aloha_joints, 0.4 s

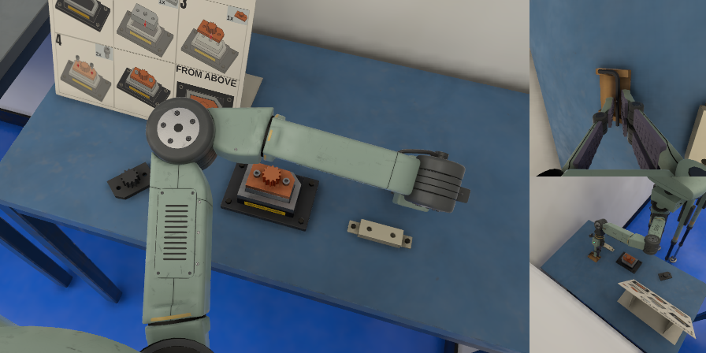R joints -37 108 86 115 102 87 -2, 748 -143 25, 48 11 -87, -85 -18 -50, 11. Torso joints 569. Base. Camera 246 -97 796, 44 22 -87, 48 -88 1
[-0.640, 1.879, 1.493, 1.999, 1.778, 1.523, -0.027, 0.09, 0.569, 0.000, 0.000, 0.000]

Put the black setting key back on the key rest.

[-0.645, 1.886, 1.482, 2.007, 1.770, 1.527, -0.032, 0.11, 0.569, 0.000, 0.000, 0.000]
